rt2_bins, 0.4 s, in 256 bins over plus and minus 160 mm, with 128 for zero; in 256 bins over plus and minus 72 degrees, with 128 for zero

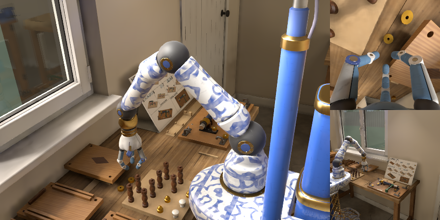R 509 -4 54, 0 0 -100, 100 2 0, 33, tips 0 -24 146, 20 13 147, -20 14 147. Base. Camera -152 901 893, 43 -77 -47, -89 -46 -5

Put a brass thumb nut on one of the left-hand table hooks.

0 118 151 132 137 122 126 195 128 127 128 128 128 128 127 127 128 128 128 128
